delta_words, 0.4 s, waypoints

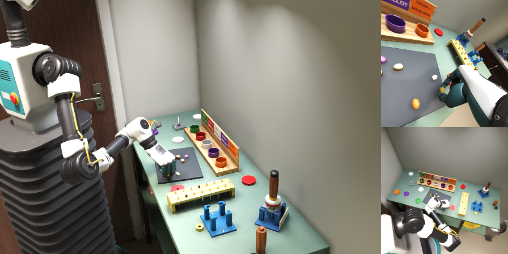R -140 844 1238, 0 100 0, 86 0 -50, 3, tips 15 32 124, 16 57 125, 6 44 71, -10 40 63, -21 40 56. Base. Camera 873, -3 46 89, 100 6 0

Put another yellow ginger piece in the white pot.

R right 33 up 28 away 46 cw 1 close 3t501512497i502489496m500500496r500500496l500500497 B500500500
